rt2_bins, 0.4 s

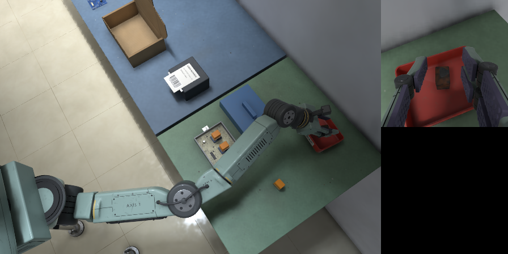R 1084 -124 80, 73 -27 -63, -35 -94 0, 44. Base. Camera 583 -269 992, 9 36 -93, 90 -43 -8

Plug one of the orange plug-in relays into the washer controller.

0 83 109 148 132 132 76 161 128 128 128
